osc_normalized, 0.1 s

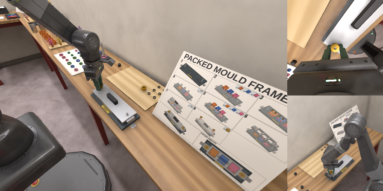R 449 6 59, 0 0 -100, -82 -58 0, 27. Camera 193 -479 482, 57 44 -69, 63 -78 2

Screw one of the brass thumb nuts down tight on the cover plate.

[0.000, 0.000, 0.000, -0.001, -0.001, -0.341, 1.00]
